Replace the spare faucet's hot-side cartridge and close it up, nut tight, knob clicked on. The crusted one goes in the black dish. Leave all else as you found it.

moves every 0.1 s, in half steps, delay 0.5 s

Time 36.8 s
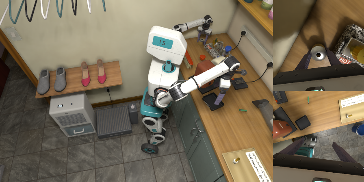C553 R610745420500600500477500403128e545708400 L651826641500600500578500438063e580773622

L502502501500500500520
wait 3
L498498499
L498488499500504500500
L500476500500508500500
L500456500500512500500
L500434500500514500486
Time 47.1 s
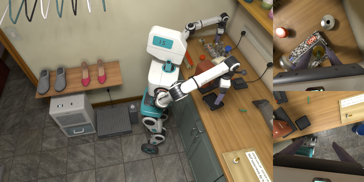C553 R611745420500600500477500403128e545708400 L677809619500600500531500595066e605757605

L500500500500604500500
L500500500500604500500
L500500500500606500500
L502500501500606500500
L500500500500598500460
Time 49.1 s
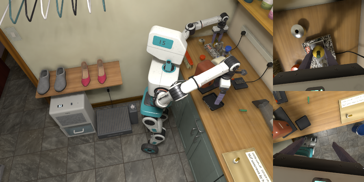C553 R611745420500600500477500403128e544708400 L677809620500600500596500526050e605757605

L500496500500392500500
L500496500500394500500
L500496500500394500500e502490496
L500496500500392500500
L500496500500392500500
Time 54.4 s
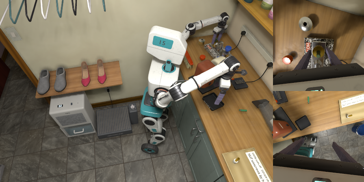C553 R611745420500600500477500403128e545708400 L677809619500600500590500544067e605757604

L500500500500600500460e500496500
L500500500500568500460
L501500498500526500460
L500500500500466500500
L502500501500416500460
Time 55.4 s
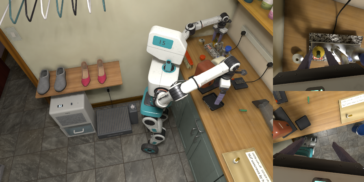C553 R611745420500600500477500403128e545708400 L677809620500600500558500419051e605757605

L500498500500392500500
L500498500500394500500
L500498500500394500500
L500498500500392500500
L500496500500392500500
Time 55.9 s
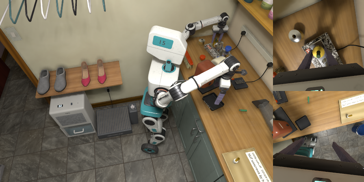C553 R611745420500600500477500403128e545708400 L677809620500600500600500506051e605757605

L500496500500394500500
L500496500500394500500e502492496
L500496500500392500500
L500496500500392500500
L500496500500394500500
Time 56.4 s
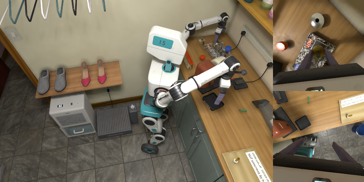C553 R611745420500600500477500403128e545708400 L677809620500600500546500589051e605757605

L500496500500394500500
L500496500500392500500
L500494500500392500500
L500494500500394500500e505490496
L500494500500394500500
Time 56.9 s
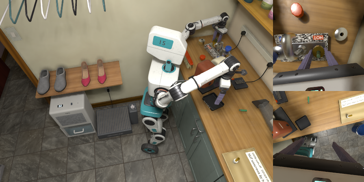C553 R611745420500600500477500403128e545708400 L677809620500600500448500585051e605756604

L500494500500392500500
L500494500500392500500
L500494500500394500500
L500494500500394500500
L500494500500392500500
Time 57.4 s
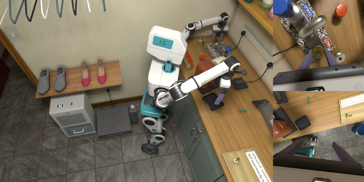C553 R611745420500600500477500403128e545708400 L677809620500600500400500499051e605756604

L500496500500400500500
L500500500500440500500e499492497
L500500500500480500500
hold
hold
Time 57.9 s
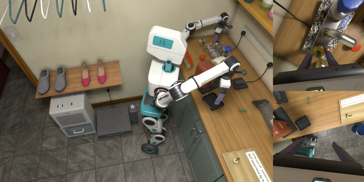C553 R611745420500600500477500403128e545708400 L677808620500600500449500414051e605755604

L500492500
L498488499
hold
L500496500
hold
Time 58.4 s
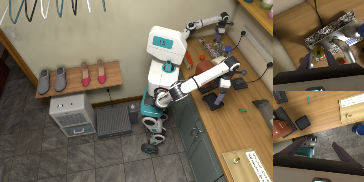C553 R611745420500600500477500403128e545708400 L677808620500600500495500400051e605754604

hold
L500484500500506500500
L500466500500514500500
L498442499500524500500
L495428497500530500500
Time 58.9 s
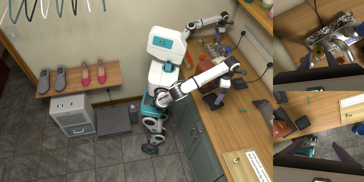C553 R611745420500600500477500403128e545708400 L677806620500600500494500400051e605754603

L475446492500528500500
L451472486502526501500
L436490485500524500500
L421504478497528501500
L411522472499532502500
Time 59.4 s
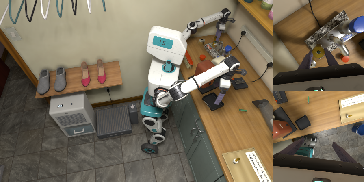C553 R611745420500600500477500403128e545708400 L677797620500600500480500402051e607751600

L411542472499534502500
L420560477498534504500
L439580482498534504500
L458592485498532504500
L475596492499532502500
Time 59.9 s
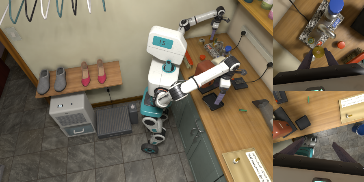C553 R611745420500600500477500403128e545708400 L661792615501600501455501411051e593752612

L487588498498532499500
L494568499497526501500
L498548499500518500500
L500530500
L500514500500502500500e494498504
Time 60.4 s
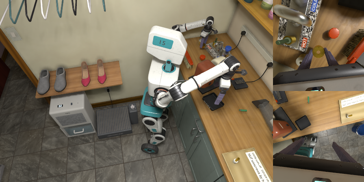C553 R611745420500600500477500403128e545708400 L644813610500600501429500430051e577773623

L500504500
hold
hold
L500500500500500500517
L500502500
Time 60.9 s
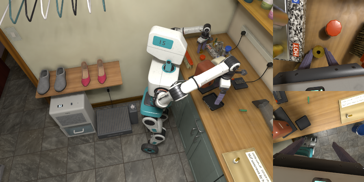C553 R611745420500600500477500403128e545708400 L643828610500600500418500443051e572781624

hold
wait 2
L500486500500498500500
L500464500500496500475
L503442499500494500500
L506424501500492500500
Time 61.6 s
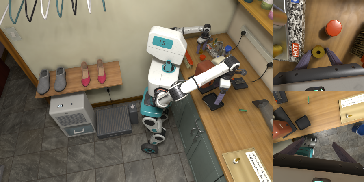C553 R611745420500600500477500403128e545708400 L643828610500600500417500444068e572781624

L508432502500494500500
L508454502500496500500
L509470505500496500500
L510474503
Re498500499 L510474503500498500500e512472495
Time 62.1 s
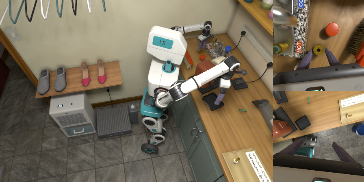C553 R611745420500600500477500403128e545708400 L643819610500600500420500441047e574778624

L510472503502496501500
L519462507500494500500
L540450514500492500500
L561446518500492500500e553438467
L575456520500492500500e564438454
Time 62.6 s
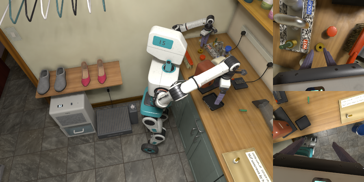C553 R611745420500600500477500403128e545708400 L646807610500600500422500438043e578773623

L583474522500492500500
L582486524503490499500
L574498522503492499500
L561510518501494498500
L543516513501496498500
